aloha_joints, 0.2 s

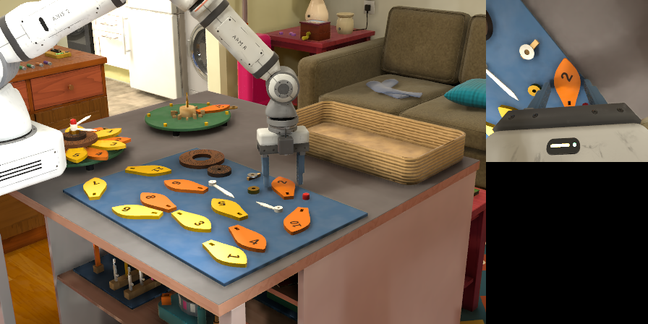R joints 46 57 81 0 42 -97, 496 -458 29, 0 -1 -100, 77 -63 0, 66. Torso joints 546. Base. Camera -588 -1378 625, 67 65 -36, 69 -73 -2
[0.809, 0.995, 1.413, -0.007, 0.730, -1.690, 0.60, 0.546, 0.000, 0.000, 0.000]

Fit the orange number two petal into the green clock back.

[0.809, 1.005, 1.412, -0.007, 0.719, -1.689, 0.60, 0.546, 0.000, 0.000, 0.000]
